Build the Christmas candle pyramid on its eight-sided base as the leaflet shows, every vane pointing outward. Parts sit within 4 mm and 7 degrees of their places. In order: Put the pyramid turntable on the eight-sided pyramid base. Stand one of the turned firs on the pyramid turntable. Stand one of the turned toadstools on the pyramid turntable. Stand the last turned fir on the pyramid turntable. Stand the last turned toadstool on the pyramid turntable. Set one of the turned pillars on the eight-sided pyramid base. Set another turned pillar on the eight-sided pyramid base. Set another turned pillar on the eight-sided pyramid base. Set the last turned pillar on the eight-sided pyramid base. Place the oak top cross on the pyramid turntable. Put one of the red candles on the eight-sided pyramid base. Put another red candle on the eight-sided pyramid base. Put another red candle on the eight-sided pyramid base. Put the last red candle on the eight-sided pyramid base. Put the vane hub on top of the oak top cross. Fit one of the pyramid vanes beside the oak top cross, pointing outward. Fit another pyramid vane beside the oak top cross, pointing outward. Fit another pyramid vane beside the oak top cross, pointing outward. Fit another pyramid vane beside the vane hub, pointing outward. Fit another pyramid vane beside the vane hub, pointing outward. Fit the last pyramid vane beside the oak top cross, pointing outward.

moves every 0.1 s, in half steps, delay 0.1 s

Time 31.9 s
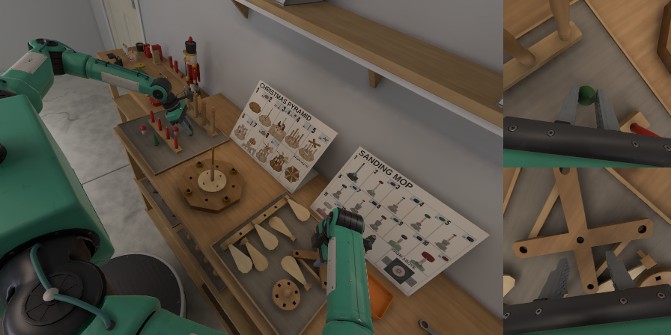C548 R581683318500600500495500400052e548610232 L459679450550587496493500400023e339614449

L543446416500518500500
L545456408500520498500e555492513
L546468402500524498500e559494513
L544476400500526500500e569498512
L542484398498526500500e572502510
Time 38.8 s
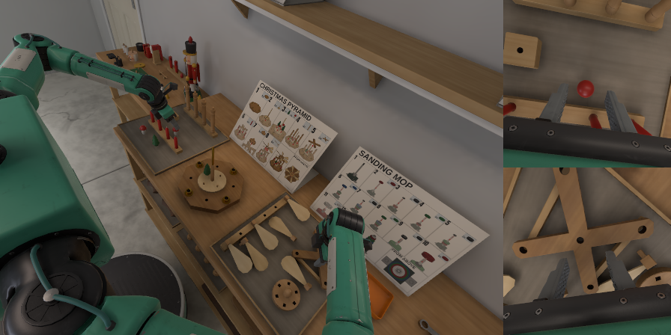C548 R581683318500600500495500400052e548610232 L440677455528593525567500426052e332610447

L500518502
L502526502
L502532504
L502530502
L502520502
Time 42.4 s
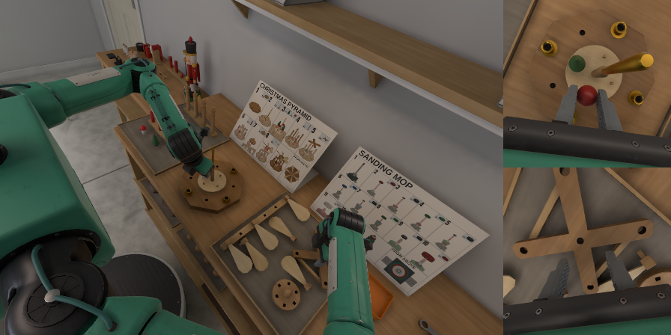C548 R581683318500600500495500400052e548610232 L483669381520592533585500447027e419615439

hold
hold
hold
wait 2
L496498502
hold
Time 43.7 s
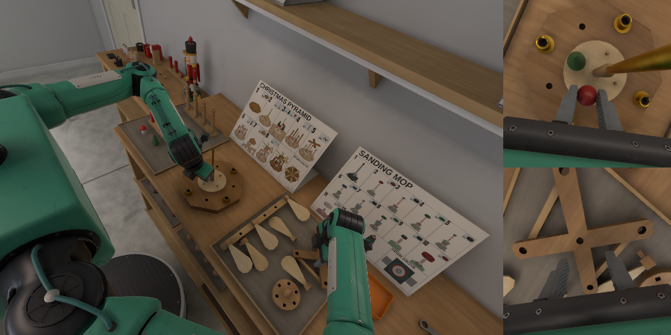C548 R581683317500600500495500400052e548610232 L483674381520593531584500446027e418618439

L498514500
L498514500
L498510500
hold
hold
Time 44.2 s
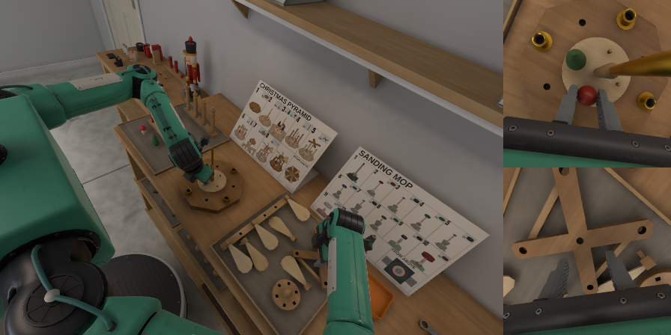C548 R581683317500600500495500400052e548610232 L483677381520593532584500446027e418620439

hold
L496498500498500500511
hold
hold
hold
L498494500
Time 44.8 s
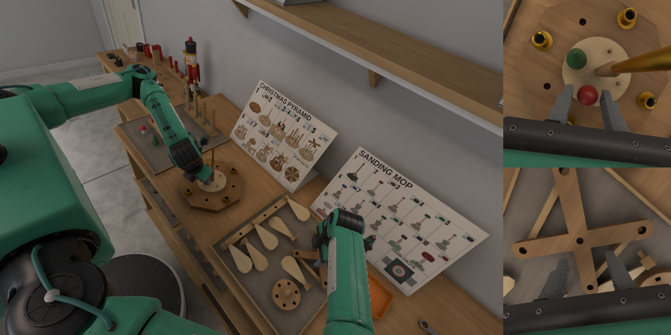C548 R581683317500600500495500400052e548610232 L483677381520593531584499446038e418620439

L496480498
L494460496
L490442493
L484432501500500500512e496460508
L473430523e471454522
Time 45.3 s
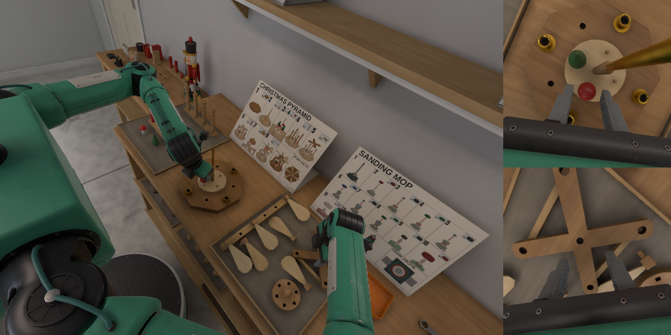C548 R581683317500600500495500400052e548610232 L483670380521593531584499446038e418617439

L461442548
L452460571
L447476585
L443484587
L437484583e384486532
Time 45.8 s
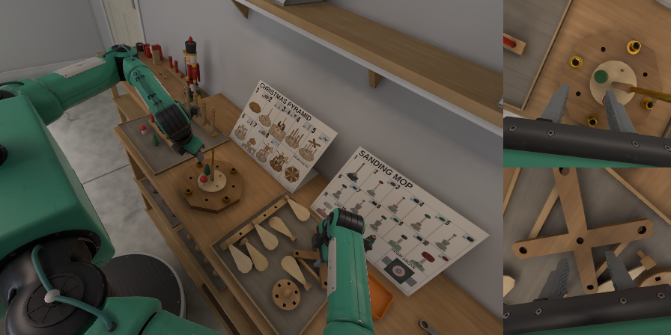C548 R581683317500600500495500400052e548610232 L472657394521593531584499446050e401608448

L430484578e383484521
L422484572
L414486561
L409486553
L403488545
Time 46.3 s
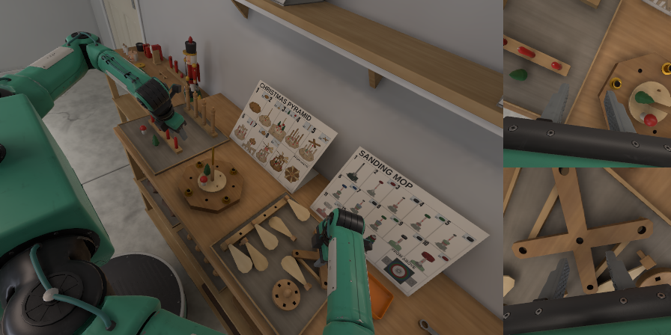C548 R581683317500600500495500400052e548610232 L453653415521593531584499446050e368606453

L404492541502500500500
L408504539
L416520537
L432542534
L452558529
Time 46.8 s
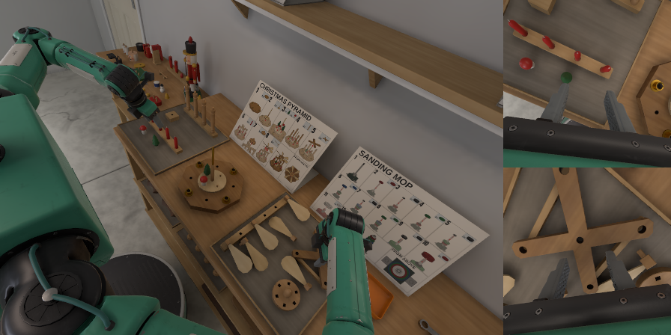C548 R581683317500600500495500400052e548610232 L429653426521593532584500446050e332606447

L473568524
L487566519
L495552512
L498534504500502500500
hold
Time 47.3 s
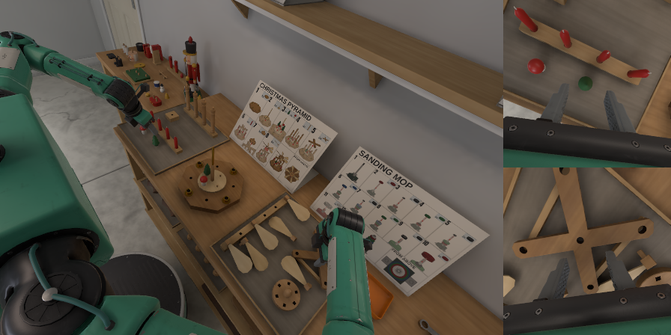C548 R581683318500600500495500400052e548610232 L422670433520593532584500446050e322609442

L498502500500500500500
hold
hold
L500498498
hold
L500510500
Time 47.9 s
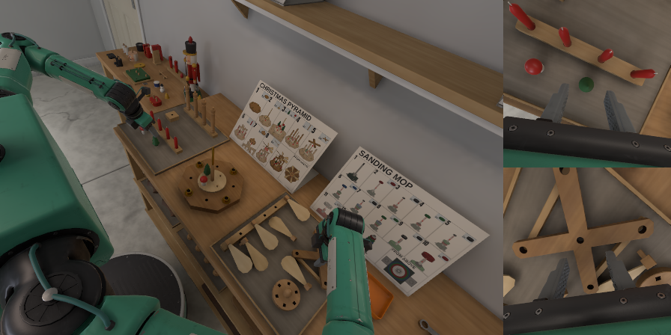C548 R581683318500600500495500400052e548610232 L422672433520593531584500446050e322610442

L502528502
L504542504e516508507
L506546506e516506509
L506542506
L502536504
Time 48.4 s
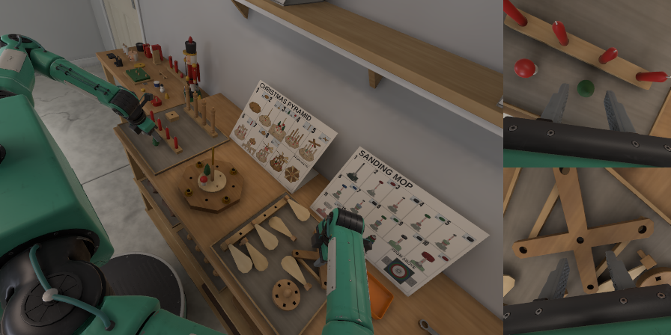C548 R581683318500600500495500400052e548610232 L423680434520593531584500446050e324611443

L500522502
hold
hold
L498498498500500500460
L498498500500500500460
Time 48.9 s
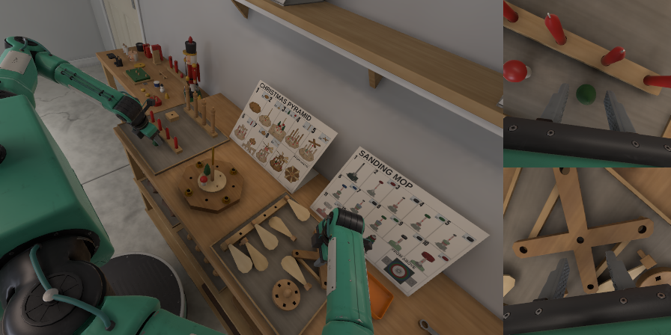C548 R581683318500600500495500400052e548610232 L424685435520593531584500446050e325613443

L498500500500500500460
L498500498500500500490
L498498498500500500490
L500486498500500500490
L502472498
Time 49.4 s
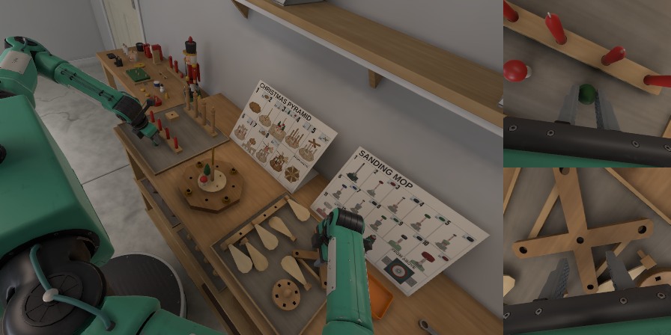C548 R581683318500600500495500400052e548610232 L423685435520593531584500446023e325613443

L510452495500496500500
L525438487500494500500
L545432477500490500500
L564432470500486500500
L574434464502482500500e616490539
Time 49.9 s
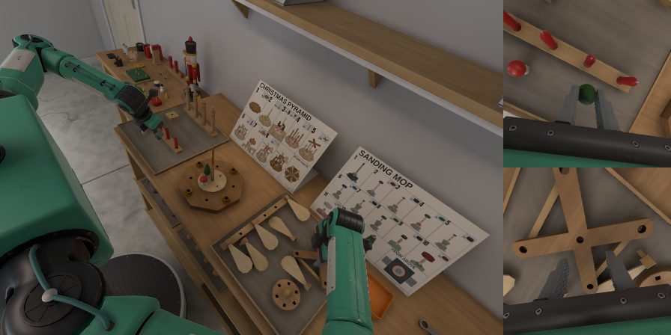C548 R581683317500600500495500400052e548610232 L431671431519593532587500451023e332611446

L574434462502482500500e624484531
L572434458500482500500e623478523
L573436454500482500500
L573438452500482500500
Re502498504 L571440448500484498500e624464495
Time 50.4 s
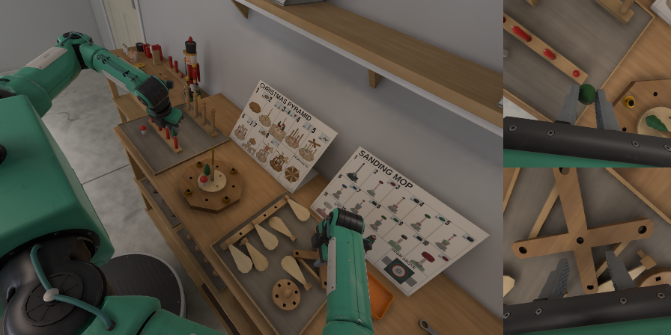C548 R581683318500600500495500400052e548610232 L451653420513593535594500466023e364607453

L569446442500484498500e619434485
L568446438500482500500e616412474
L566446436500482500500e608406464
L566448436500482498500e601410454
L566448438500482498500e593416447
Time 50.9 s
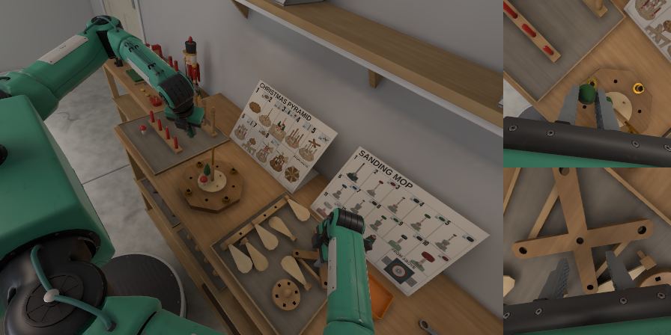C548 R581683317500600500495500400052e548610232 L471639404507593537598500482023e396589448

L566450438500484498500e587426441
L566460436500484500500e584432433
L566474434500482500500e584456433
L559504441500484498500e579492444
L549536451500488498500
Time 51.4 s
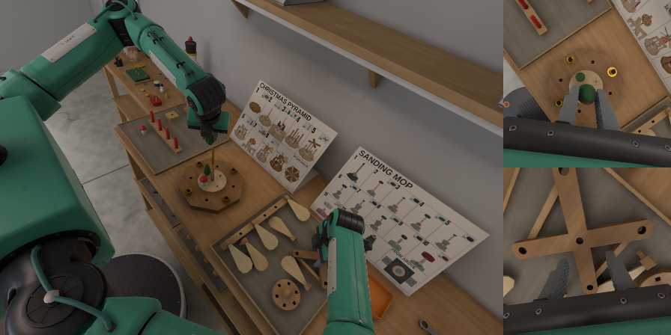C548 R581683317500600500495500400052e548610232 L489629386501593538600500499023e420569432

L532560468500492498500
L517572483500496498500
L504574492500498498500
L498576496
L496574498e514540501
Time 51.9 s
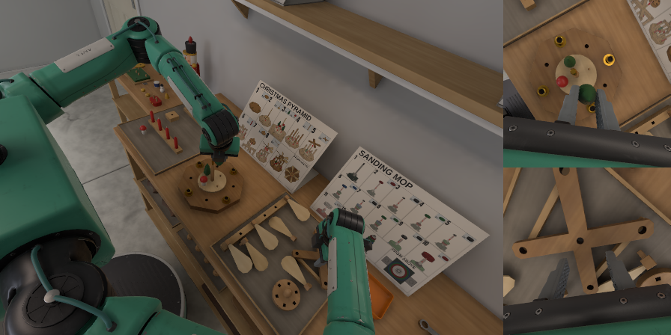C548 R581683317500600500495500400052e548609232 L496647379499592538600499505023e433577425

L496574500e514538499
L498572500e514542499
L496572500e512548501
L496560500e510550501
L498546500e506544502
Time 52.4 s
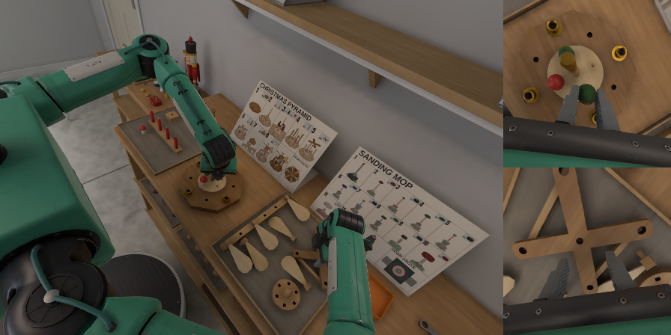C548 R581683317500600500495500400052e548609232 L496667379499592538600499505023e437588425

L498524500
L496508500
hold
hold
L498502498498500500500
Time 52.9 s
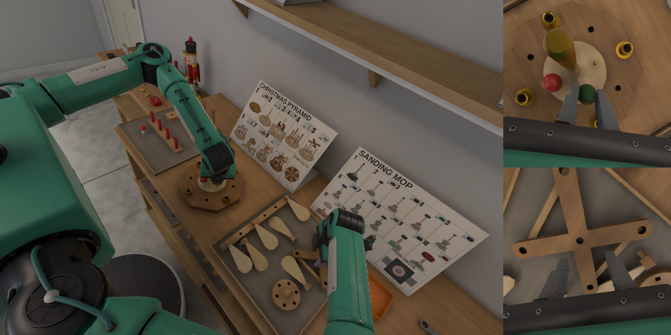C548 R581683317500600500495500400052e548610232 L496672379499592538600499505023e437594425

L496510498496500500500
L496514498
L496516500
L498516500
L498514500
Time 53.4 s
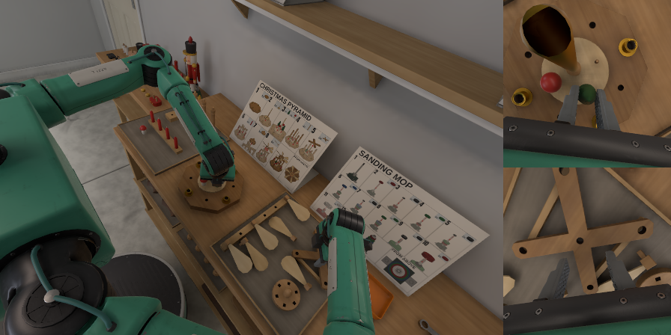C548 R581683317500600500495500400052e548610232 L496675379499593537600499505023e437596426

L498508500
hold
hold
L498498500500500500511
hold
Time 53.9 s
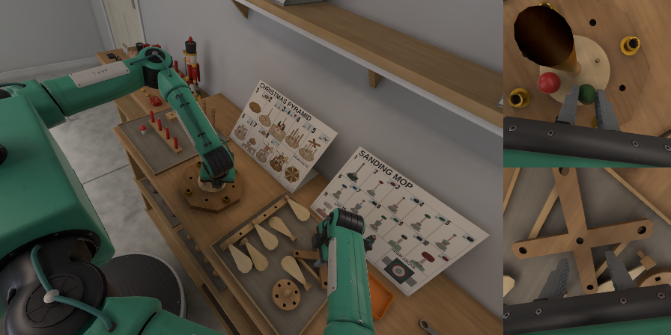C548 R581683317500600500495500400052e548610232 L496677379499593537600499505024e437598426

hold
hold
L496496500
L496482498
L498462494
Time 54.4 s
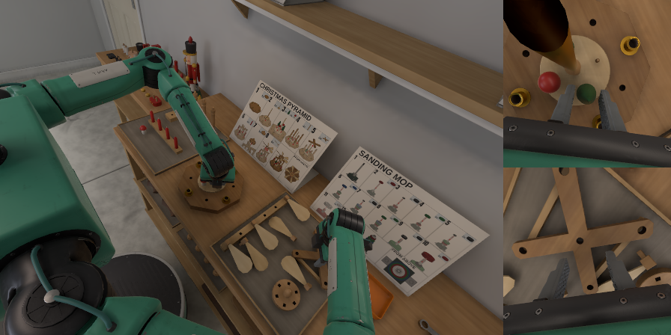C548 R581683317500600500495500400052e548610232 L496676379499593537600499505034e438598426

L499442490
L497428488e498460496
L497422488e496454496
L495420490e494456496
L490416495500502500500e488456499
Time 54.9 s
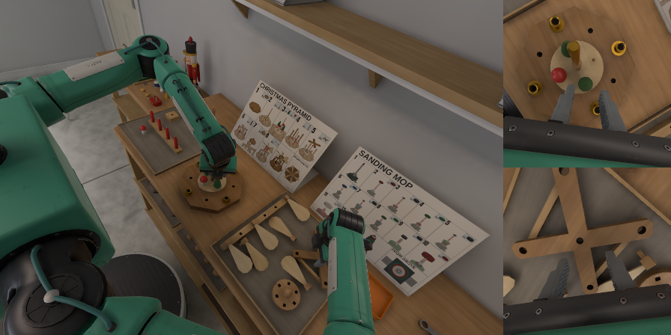C548 R581683317500600500495500400052e548609232 L496659376499593537600499504034e437589425

L484416505500504500518e480458507
L473418517500506500500e467456516
L464424530500510500500
L453436547502512500500
L442454563502514502500
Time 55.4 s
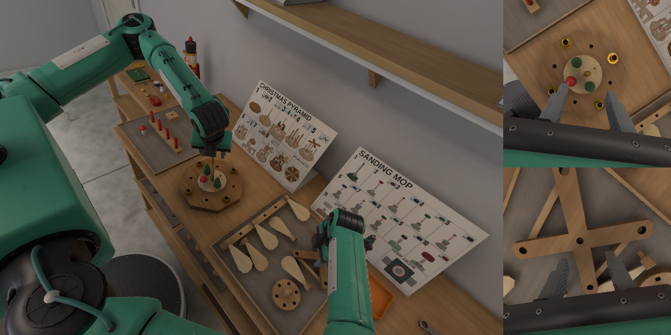C548 R581683317500600500495500400052e548609232 L490638380502593537600499498052e429577428

L438474575502516500500
L433490582502518500500
L431502586502518500500e395508550
L431510586502518500500
L431514586502518500500
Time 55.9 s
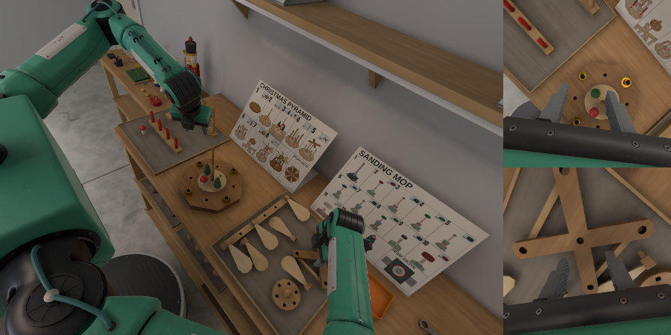C548 R581683317500600500495500400052e548610232 L473634402508592538598499482052e403575443

L431514586502518500500
L429516586502520500500e374528525
L427516582502524500500
L424516576504528498500
L418518570504530498500
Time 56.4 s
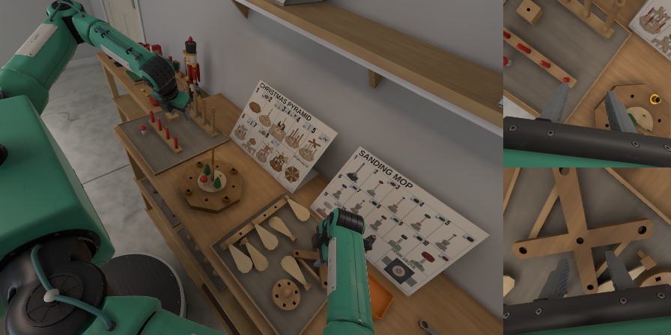C548 R581683317500600500495500400052e548610232 L454638425516591537593499463052e369583451

L414522563504534498500
L411524557504540498500e346544465
L407524549504544496500
L406524541504548496500
L402526533504550496500
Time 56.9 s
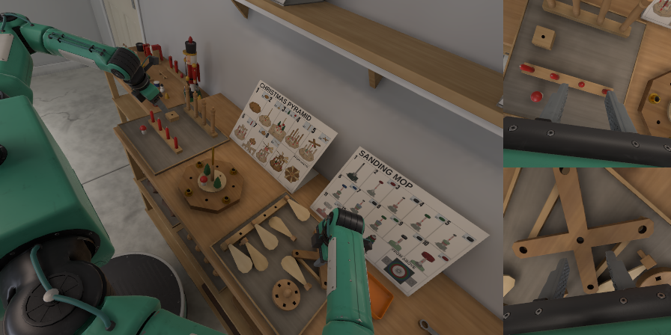C548 R581683318500600500495500400052e548610232 L431645441531590532573499432052e327596444

L402528527504552496500
L406532525502552494500
L413542523502550494500
L433558520502542496500
L455574516502532498500
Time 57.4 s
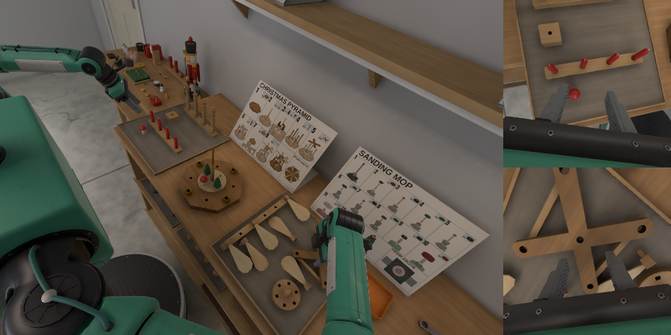C548 R581683317500600500495500400052e548610232 L406655448546587516535499406052e292609418

L481580511502522498500e493500490
L498578508502512500500e507500510
L506562504
L506544500
L504520498500500500500
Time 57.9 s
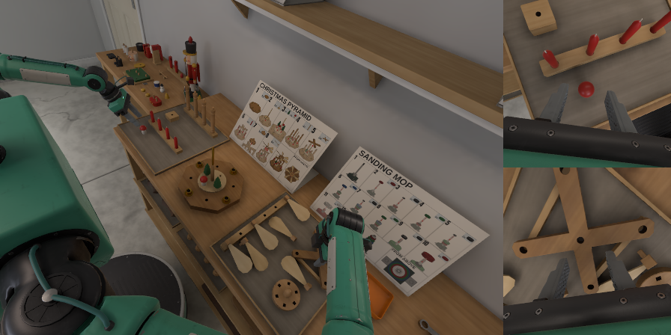C548 R581683318500600500495500400052e548610232 L403675451549587510521500402052e289610415

hold
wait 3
L500500498
L502500498
hold
hold
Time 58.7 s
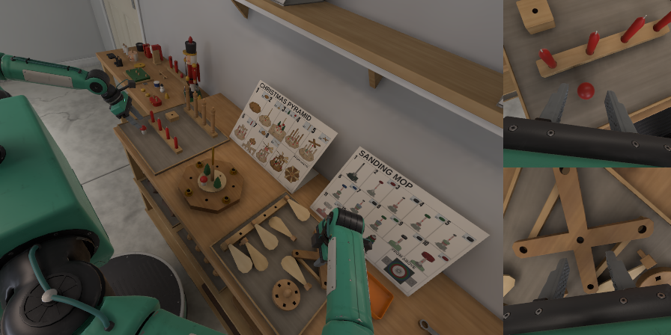C548 R581683318500600500495500400052e548610232 L404677451549587510521500402052e291609416

L498498498
hold
L498502498
L500510498
L502522498
L506530500
L506530500
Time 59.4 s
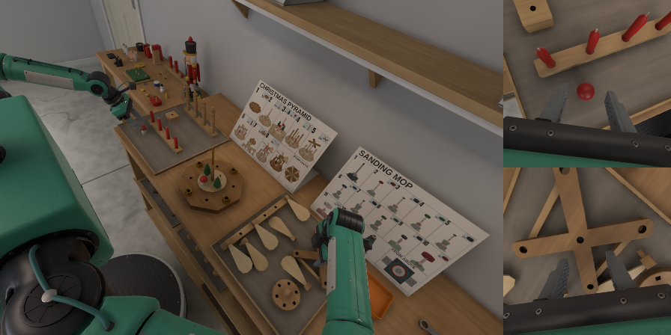C548 R581683318500600500495500400052e548610232 L404679451549587510521500402052e291609417

L504526498
L502516498
hold
L500500500502500500460
L498498500502500500460
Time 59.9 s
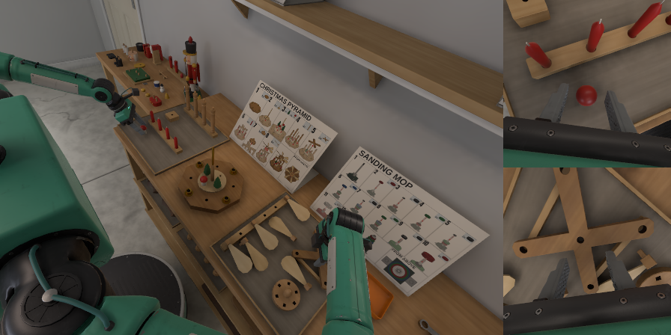C548 R581683318500600500495500400052e548610232 L406685451549587510521500402052e294608420

L498498498500500500460
L498498498500500498471
hold
L500498498500500500500
L500490498
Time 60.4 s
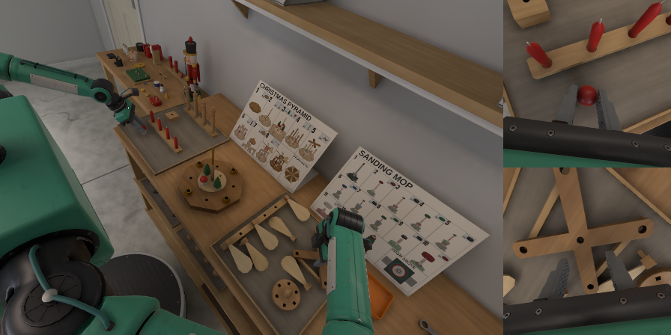C548 R581683318500600500495500400052e548610232 L406685451549586511521500402027e294608420

L502476498500502500500
L515462487500514500500
L538452468500532500500
L559450451500548500500
L573452442500558500500
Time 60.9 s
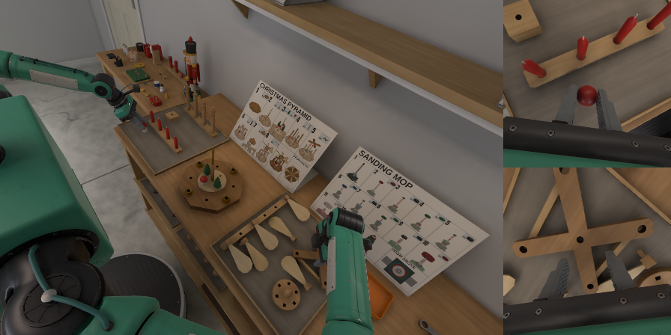C548 R581683317500600500495500400052e548610232 L410678448550587505510500400027e295608421

L578456438500564500500
L578456436500566500500
L578458434500564500500e596472566
L578462436498562500500e605464564
L579468440500560498500
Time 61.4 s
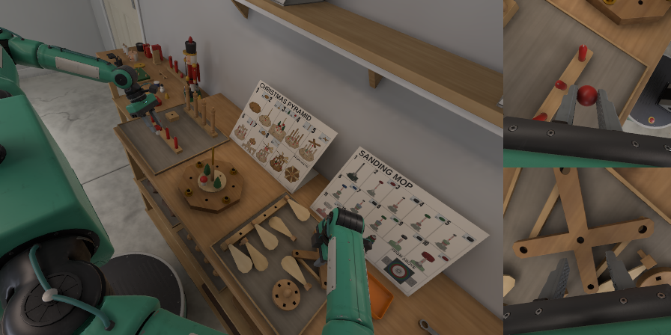C548 R581683318500600500495500400052e548609232 L431667432544587477453500412027e314603438

L581472442500558498500
L581476440500556500500
L583480443500554500500e634480538
L585484445500552498500e643480526
L585488447500548498500e639488516
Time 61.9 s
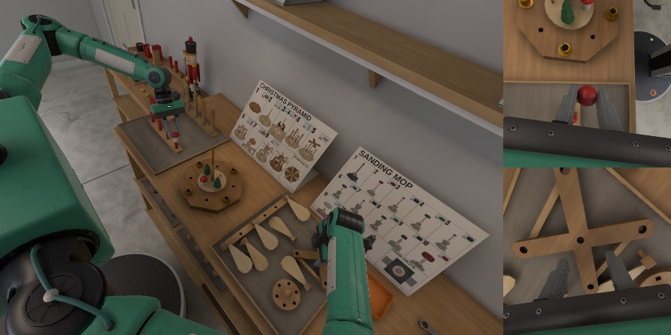C548 R581683318500600500495500400052e548610232 L453660416525587458414500449027e348596451

L585492447500546500500e640496506
L585492449500548500500e642500496
L587492449500548498500e639502486
L587494449500546498500e638508476
L583500453500544498500e630510467
